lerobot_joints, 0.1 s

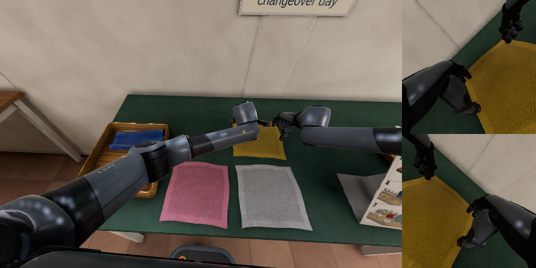R joints 75 73 -112 93 41 -19 75, 649 -328 59, 2 1 -100, 100 9 2, 68, tips 17 5 124, 27 89 125, 6 89 125, -16 89 121. L joints 59 0 -64 55 19 -64 66, 650 -148 57, 1 0 -100, -99 12 -1, 68, tips 17 -5 124, 27 -89 125, 6 -89 125, -16 -89 121. Torso joints 698. Base. Head 4 50. Camera 127 5 628, 64 5 -77, 7 -100 0
{"right_j1.pos": 75.4, "right_j2.pos": 73.0, "right_j3.pos": -111.9, "right_j4.pos": 93.1, "right_j5.pos": 40.8, "right_j6.pos": -19.2, "right_j7.pos": 75.2, "right_grip.pos": 71, "right_thumb_x.pos": 16.8, "right_thumb_y.pos": 4.6, "right_thumb_z.pos": 123.7, "right_index_x.pos": 27.4, "right_index_y.pos": 89.1, "right_index_z.pos": 124.9, "right_middle_x.pos": 5.6, "right_middle_y.pos": 89.0, "right_middle_z.pos": 124.7, "right_ring_x.pos": -16.4, "right_ring_y.pos": 89.3, "right_ring_z.pos": 120.8, "left_j1.pos": 59.0, "left_j2.pos": -0.5, "left_j3.pos": -64.1, "left_j4.pos": 55.2, "left_j5.pos": 19.4, "left_j6.pos": -64.0, "left_j7.pos": 65.5, "left_grip.pos": 71, "left_thumb_x.pos": 16.7, "left_thumb_y.pos": -4.7, "left_thumb_z.pos": 123.7, "left_index_x.pos": 27.4, "left_index_y.pos": -89.1, "left_index_z.pos": 125.1, "left_middle_x.pos": 5.6, "left_middle_y.pos": -89.4, "left_middle_z.pos": 124.9, "left_ring_x.pos": -16.4, "left_ring_y.pos": -89.1, "left_ring_z.pos": 121.3, "t1.pos": 698.1, "forward.pos": 0.0, "left.pos": 0.0, "turn_left.pos": 0.0, "pan.pos": 4.1, "tilt.pos": 50.0}

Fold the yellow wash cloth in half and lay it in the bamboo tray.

{"right_j1.pos": 73.4, "right_j2.pos": 72.1, "right_j3.pos": -110.8, "right_j4.pos": 91.5, "right_j5.pos": 39.1, "right_j6.pos": -18.7, "right_j7.pos": 76.1, "right_grip.pos": 71, "right_thumb_x.pos": 16.9, "right_thumb_y.pos": 4.7, "right_thumb_z.pos": 123.7, "right_index_x.pos": 27.6, "right_index_y.pos": 89.6, "right_index_z.pos": 125.0, "right_middle_x.pos": 5.6, "right_middle_y.pos": 89.6, "right_middle_z.pos": 124.7, "right_ring_x.pos": -16.5, "right_ring_y.pos": 89.9, "right_ring_z.pos": 120.8, "left_j1.pos": 58.7, "left_j2.pos": -1.5, "left_j3.pos": -64.7, "left_j4.pos": 53.0, "left_j5.pos": 18.9, "left_j6.pos": -62.3, "left_j7.pos": 66.0, "left_grip.pos": 71, "left_thumb_x.pos": 16.8, "left_thumb_y.pos": -3.9, "left_thumb_z.pos": 123.7, "left_index_x.pos": 27.5, "left_index_y.pos": -88.9, "left_index_z.pos": 125.1, "left_middle_x.pos": 5.6, "left_middle_y.pos": -89.2, "left_middle_z.pos": 124.8, "left_ring_x.pos": -16.4, "left_ring_y.pos": -88.9, "left_ring_z.pos": 121.3, "t1.pos": 698.1, "forward.pos": 0.0, "left.pos": 0.0, "turn_left.pos": 0.0, "pan.pos": 4.2, "tilt.pos": 50.0}
